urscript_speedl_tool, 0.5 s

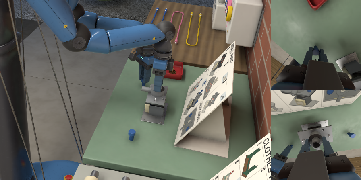R 147 746 1226, 0 100 0, -19 0 -98, 44. L 105 836 1422, 0 100 0, 56 0 -83, 24. Base. Camera 1717, 4 53 84, 100 -8 0

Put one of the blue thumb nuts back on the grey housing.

speedl(in_tool([-0.003, 0.006, -0.063, -0.01, -0.01, -0.02]), a=5) # right
rq_move(136) # right
speedl(in_tool([0.000, 0.000, 0.000, 0.00, 0.00, 0.00]), a=5) # left
rq_move(255) # left
set_base([0.000, 0.000, 0.000])
